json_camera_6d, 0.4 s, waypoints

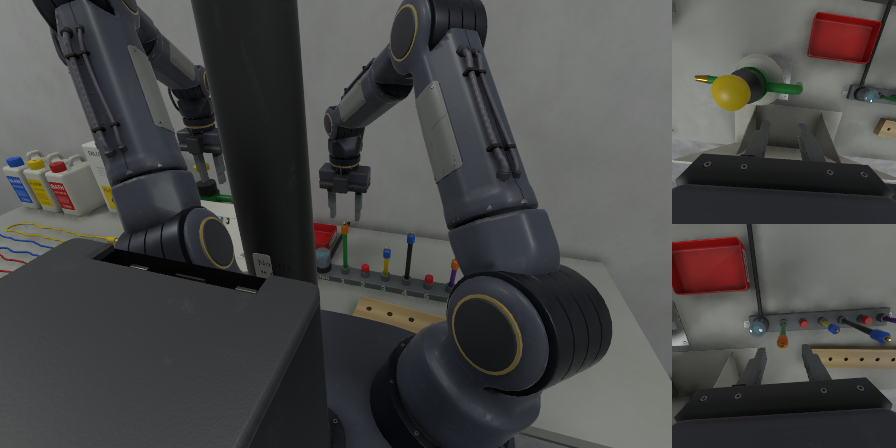R 23 -25 820, 2 85 53, 96 13 -24, 50. L -310 -117 844, 3 85 52, 96 11 -24, 39. Base. Camera 613, -3 -85 -52
{"right": {"position": [0.023, -0.025, 0.820], "rotation": [0.273, -0.515, 0.813, 0.962, 0.126, -0.243], "gripper": 0.050}, "left": {"position": [-0.310, -0.117, 0.844], "rotation": [0.264, -0.509, 0.819, 0.964, 0.112, -0.242], "gripper": 0.039}, "base": [0.000, 0.000, 0.000]}

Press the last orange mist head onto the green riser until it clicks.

{"right": {"position": [0.039, -0.046, 0.746], "rotation": [0.273, -0.512, 0.814, 0.962, 0.124, -0.244], "gripper": 0.110}, "left": {"position": [-0.310, -0.117, 0.845], "rotation": [0.265, -0.509, 0.819, 0.964, 0.113, -0.241], "gripper": 0.039}, "base": [0.000, 0.000, 0.000]}
